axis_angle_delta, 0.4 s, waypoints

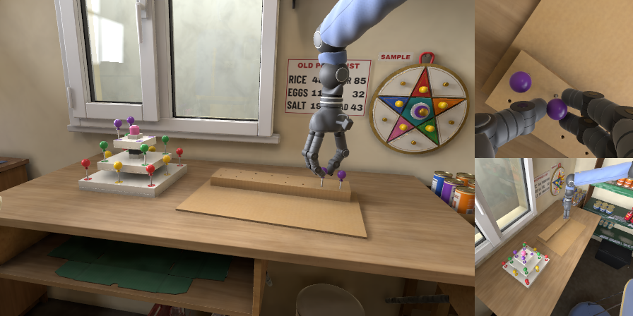R 762 -596 940, -1 0 -100, -48 88 1, 14, tips 0 -19 176, 15 18 177, -15 17 178. Base. Camera -104 -498 1196, 95 17 -26, 19 -98 2

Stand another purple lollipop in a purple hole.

position: -0.4 1.8 5.2; rotation: 0.86 -0.19 0.47 0.3; gripper: 0.0; thumb: 0.0 0.8 -0.2; index: 0.0 -0.5 -0.2; middle: 0.0 -0.7 -0.2
base: 0.0 0.0 0.0
